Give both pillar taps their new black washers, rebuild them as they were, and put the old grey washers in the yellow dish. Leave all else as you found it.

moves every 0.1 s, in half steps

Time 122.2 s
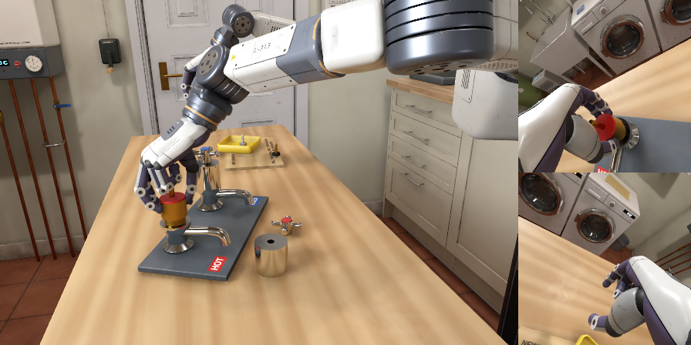C520 R458545521497600498400497502030t515515624i515578625m506544574r490540566l479539560e557514556 L461566401501600499596500529034t515479624i524432626m505430625r490457556l478458551e545500353

L501502502503602500500
L501502502503592500500
L501500502500586500500
L501500502500582500500
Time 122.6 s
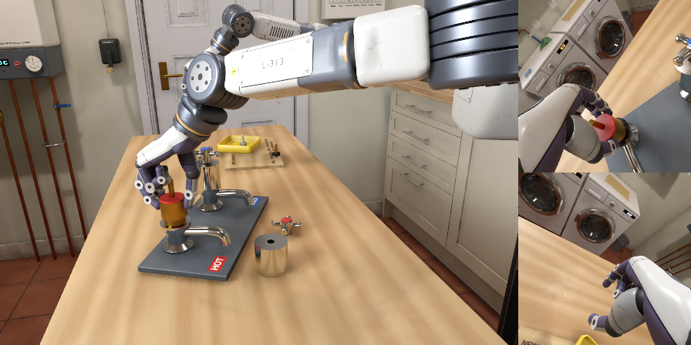C520 R458545521497600498400497502030t515515624i515578625m506544574r490540566l479539560e557514556 L462566401500600500594500467033t514479624i524432626m505430625r490457556l478458551e551503346

L501502502500582500500
L501500502500586500500e487538510
L501500502500590500500
L501500502500596500500
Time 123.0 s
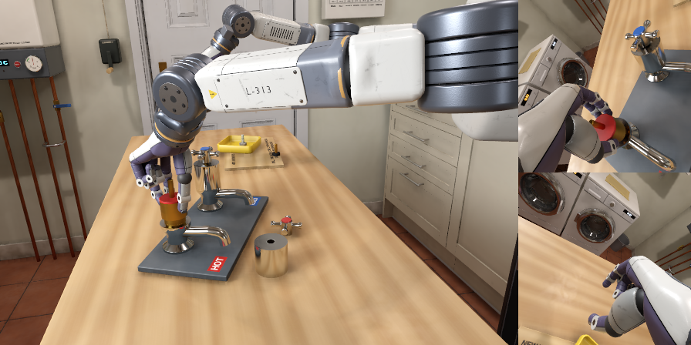C520 R458545521497600498400497502030t515515624i515578625m506544574r490540566l479539560e557514556 L462566401500600499563499422034t515479624i524432626m505430625r490457556l478458551e549509348

Re498500501 L502500499500610500500e442568566
L502502499500620500500
L503504498502618499500
L503502500502602499500
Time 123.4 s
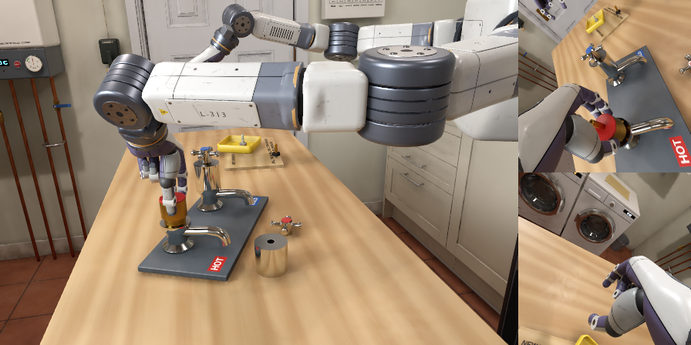C520 R458545521497600498400497502030t515515624i515578625m506544574r490540566l479539560e557514556 L462566401500600500494500400034t516480624i524432626m505430625r490457556l478458551e537518363

L503502500499558498500
L501500502497526500500
Lt499478495i498510497m501509497
hold
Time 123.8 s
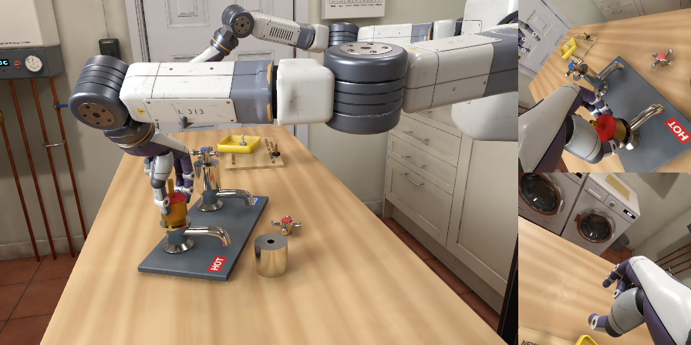C520 R457545521497600498400497502030t515515624i515578625m506544574r490540566l479539560e557514556 L462566401500600501469501405033t515480624i524432625m505431625r490457556l478458551e531518373

hold
L497502500499498498500t500489498i499505499m500505499
L496502498500492500500t501500500i500499500m499500500
L496502498500466500500t501502500i500498500m499498500
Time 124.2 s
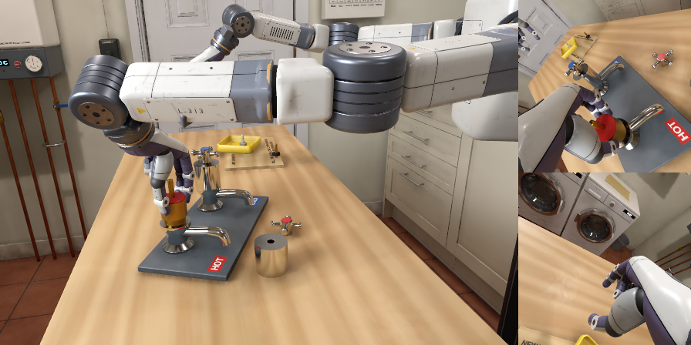C520 R458545521497600498400497502030t515515624i515578625m506544574r490540566l479539560e557514556 L462566401500600500470500405035t515481624i524432625m506430625r490457556l478458551e531518374

L495502496498434501500t500504500i500496500m500496500e546502412
L496502495498404501500t500504500i500492500m500493500r500501502l500501501
L499500496500386500500t500503500i499493500m501494500r501503503l500500503
L503500500501386502500t500499500m501497500r500501505l500501504
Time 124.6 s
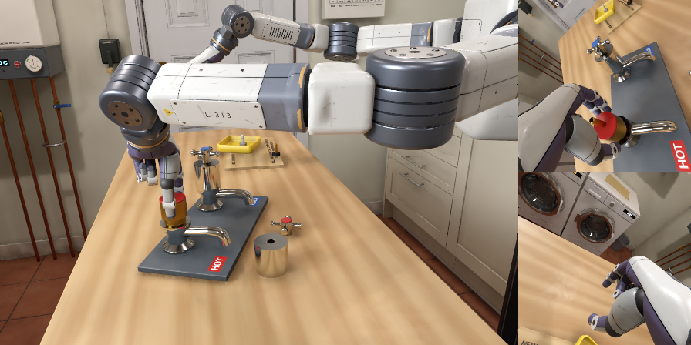C520 R457545521497600498400497502030t515515624i515578625m506544574r490540566l479539560e557514556 L462567400500600499525499403047t515485624i524423626m506423625r490458558l478459552e542518355

L501496502501396502500i500499500r500501503e562480433
L500498503501404502500i500501500r500500502l501502505
L498498501501408502500r500500502l501502503
L501502502501410502500r500500502l501501503
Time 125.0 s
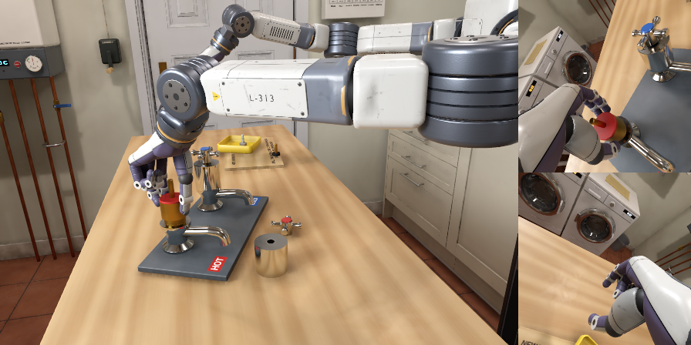C520 R457545521497600498400497502030t515515624i515578625m506544574r490540566l479539560e557514556 L462566401500600499579499438046t515484624i524423626m506423625r490459562l478461558e551515346

L500500500501410502500r500500502
L500500500500406500500r500500502
L498500501500402500500r500500502l500500501
L498500501500394500500r500500502
